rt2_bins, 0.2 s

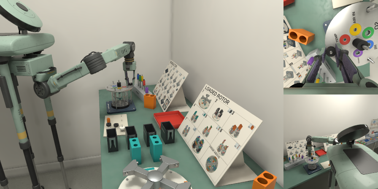R 646 313 174, 0 0 -100, -100 -8 0, 27. Base. Camera 986 -1035 624, -18 91 -36, 98 18 -3

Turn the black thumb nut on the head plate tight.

0 128 128 128 128 128 127 214 128 128 128
